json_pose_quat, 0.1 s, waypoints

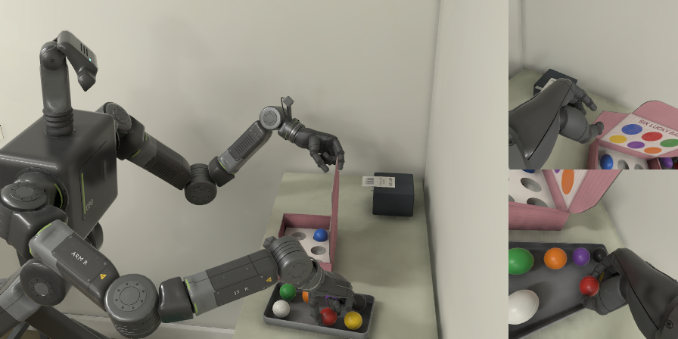R 660 -142 830, 0 0 -100, 74 67 0, 20, tips 15 21 125, 15 70 125, 6 44 72, -10 40 64, -21 39 58. L 632 270 976, 37 -78 -50, -90 -43 0, 12, tips 15 -28 124, 15 -66 126, 7 -43 74, -10 -40 66, -21 -39 59. Base. Camera 746 -1181 1727, -19 87 -46, 98 19 -5
{"right": {"position": [0.660, -0.142, 0.830], "rotation": [0.003, 0.406, 0.914, -0.001], "gripper": 0.020, "thumb": [0.015, 0.021, 0.125], "index": [0.015, 0.070, 0.125], "middle": [0.006, 0.044, 0.072], "ring": [-0.010, 0.040, 0.064], "little": [-0.021, 0.039, 0.058]}, "left": {"position": [0.632, 0.270, 0.976], "rotation": [0.268, 0.731, -0.462, 0.425], "gripper": 0.012, "thumb": [0.015, -0.028, 0.124], "index": [0.015, -0.066, 0.126], "middle": [0.007, -0.043, 0.074], "ring": [-0.010, -0.040, 0.066], "little": [-0.021, -0.039, 0.059]}, "base": [0.000, 0.000, 0.000]}

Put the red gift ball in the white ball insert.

{"right": {"position": [0.648, -0.132, 0.862], "rotation": [0.003, 0.407, 0.913, 0.001], "gripper": 0.005, "thumb": [0.016, 0.032, 0.123], "index": [0.016, 0.061, 0.123], "middle": [0.006, 0.044, 0.068], "ring": [-0.010, 0.040, 0.061], "little": [-0.020, 0.040, 0.055]}, "left": {"rotation": [0.267, 0.731, -0.465, 0.423], "thumb": [0.014, -0.027, 0.125], "middle": [0.007, -0.044, 0.073], "little": [-0.022, -0.039, 0.060]}}
